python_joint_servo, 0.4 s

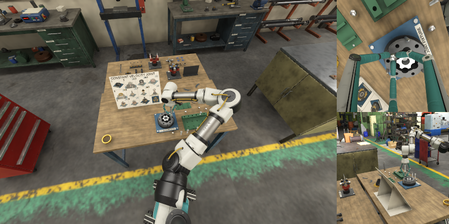R joints 55 133 -71 125 105 -67 -60, 174 -647 92, 0 -1 -100, 59 81 -1, 16, tips 0 -15 198, 12 8 198, -12 8 199. Torso joints 313. Base. Head -76 56. Camera 46 -80 986, 14 -54 -83, -97 -24 0
arm.servo_j([0.958, 2.324, -1.245, 2.188, 1.826, -1.161, -1.054])
arm.gripper.move(0.016)
arm.move_thumb(0.000, -0.015, 0.198)
arm.move_index(0.012, 0.008, 0.198)
arm.move_middle(-0.012, 0.008, 0.199)
torso.move(0.313)
base.move(0.000, 0.000, 0.000)
head.move(-1.325, 0.977)

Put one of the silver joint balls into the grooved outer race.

arm.servo_j([0.951, 2.306, -1.257, 2.211, 1.804, -1.135, -1.015])
arm.gripper.move(0.001)
arm.move_thumb(0.000, -0.001, 0.193)
arm.move_index(-0.005, -0.003, 0.191)
arm.move_middle(0.006, -0.003, 0.191)
